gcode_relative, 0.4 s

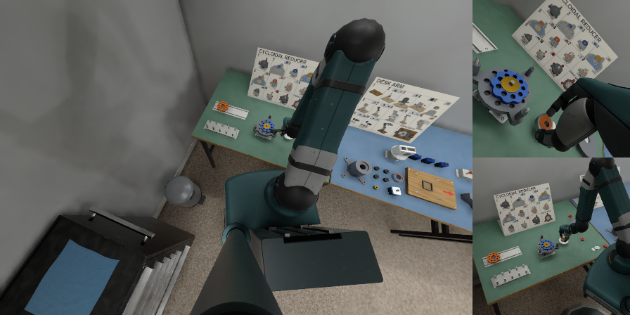R 442 -128 142, 0 -1 -100, 94 -34 0, 15, tips 15 25 124, 15 67 125, 7 44 63. Base. Camera -5 169 927, 36 -2 -93, -7 -100 0

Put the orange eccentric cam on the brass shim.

G91 G1 X60.7 Y56.9 Z-8.3 A0.0 B0.1 C9.2 S0.3
